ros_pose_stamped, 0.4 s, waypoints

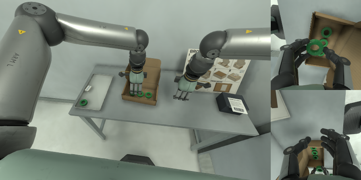R 503 -195 156, 14 -2 -99, -98 12 -14, 27, tips 0 -23 145, 23 22 146, 0 21 146, -23 21 147. L 538 51 123, 0 2 -100, 100 4 0, 43, tips 0 28 144, 23 -26 146, 0 -33 147, -23 -21 145. Base. Camera 131 8 618, 62 7 -78, 12 -99 0
right_pose: {position: {x: 0.5035, y: -0.1949, z: 0.1561}, orientation: {x: -0.660, y: 0.748, z: -0.053, w: 0.048}}
right_gripper: {position: 0.0267}
right_thumb: {thumb_x: 0.0000, thumb_y: -0.0230, thumb_z: 0.1446}
right_index: {index_x: 0.0230, index_y: 0.0215, index_z: 0.1464}
right_middle: {middle_x: 0.0000, middle_y: 0.0214, middle_z: 0.1461}
right_ring: {ring_x: -0.0230, ring_y: 0.0214, ring_z: 0.1467}
left_pose: {position: {x: 0.5381, y: 0.0508, z: 0.1227}, orientation: {x: -0.694, y: -0.720, z: -0.006, w: 0.006}}
left_gripper: {position: 0.0435}
left_thumb: {thumb_x: 0.0000, thumb_y: 0.0282, thumb_z: 0.1442}
left_index: {index_x: 0.0230, index_y: -0.0258, index_z: 0.1463}
left_middle: {middle_x: 0.0000, middle_y: -0.0330, middle_z: 0.1468}
left_ring: {ring_x: -0.0230, ring_y: -0.0211, ring_z: 0.1450}
base: {forward: 0.0000, left: 0.0000, turn_left: 0.000}

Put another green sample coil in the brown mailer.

right_pose: {position: {x: 0.5038, y: -0.1962, z: 0.1556}, orientation: {x: -0.663, y: 0.745, z: -0.054, w: 0.048}}
right_gripper: {position: 0.0273}
right_thumb: {thumb_x: 0.0000, thumb_y: -0.0235, thumb_z: 0.1447}
right_index: {index_x: 0.0230, index_y: 0.0219, index_z: 0.1465}
right_middle: {middle_x: 0.0000, middle_y: 0.0208, middle_z: 0.1454}
right_ring: {ring_x: -0.0230, ring_y: 0.0219, ring_z: 0.1464}
left_pose: {position: {x: 0.5771, y: -0.0391, z: 0.1127}, orientation: {x: -0.731, y: -0.683, z: -0.005, w: 0.001}}
left_gripper: {position: 0.0291}
left_thumb: {thumb_x: 0.0000, thumb_y: 0.0103, thumb_z: 0.1390}
left_index: {index_x: 0.0230, index_y: -0.0162, index_z: 0.1440}
left_middle: {middle_x: 0.0000, middle_y: -0.0153, middle_z: 0.1428}
left_ring: {ring_x: -0.0230, ring_y: -0.0181, ring_z: 0.1443}
base: {forward: 0.0004, left: 0.0005, turn_left: 0.000}
